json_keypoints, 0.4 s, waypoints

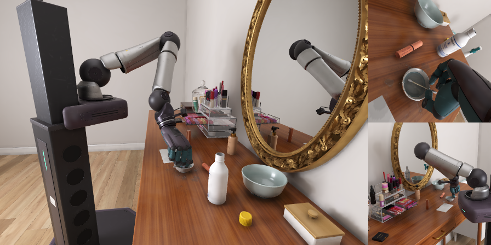R 86 -413 23, -12 2 -99, -18 -98 0, 4, tips 17 33 106, 18 61 107, 7 44 72, -10 39 62, -22 40 56. Camera -354 -749 328, 78 56 -26, 59 -81 2
{"arm": {"points": [100.5, -416.0, 142.2, 88.2, -401.6, 23.1, 83.9, -425.3, 23.1], "thumb": [17.5, 33.3, 105.9], "index": [18.2, 60.9, 107.5], "middle": [6.5, 43.8, 72.3], "ring": [-9.6, 39.4, 62.3], "little": [-21.9, 40.0, 55.8]}}

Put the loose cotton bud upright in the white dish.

{"arm": {"points": [100.7, -412.8, 184.6, 89.5, -392.5, 65.5, 83.1, -428.0, 65.5], "thumb": [16.9, 22.1, 107.0], "index": [16.5, 72.9, 108.0], "middle": [6.5, 43.7, 73.5], "ring": [-9.6, 40.1, 65.3], "little": [-21.9, 40.1, 58.2]}}
